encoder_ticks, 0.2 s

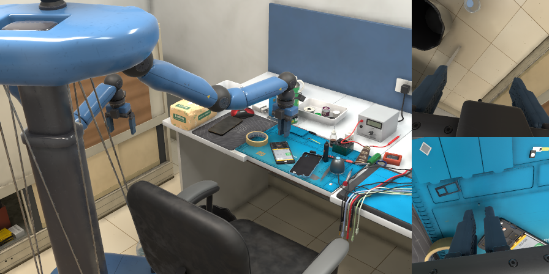R joints 48 48 46 -1 -96 165, 484 -667 783, -3 2 -100, -55 -84 0, 16. L joints -27 12 103 1 -113 -160, 457 20 770, 2 -3 -100, 13 99 -3, 94. Torso joints 575. Base. Camera -1325 -737 1774, 85 19 -49, 19 -98 -4
2593,2591,2572,2041,960,3926,16,1742,2188,3217,2060,763,227,94,575,0,0,2048

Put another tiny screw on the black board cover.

2593,2592,2572,2041,960,3926,16,1742,2188,3217,2060,762,227,94,575,0,0,2048
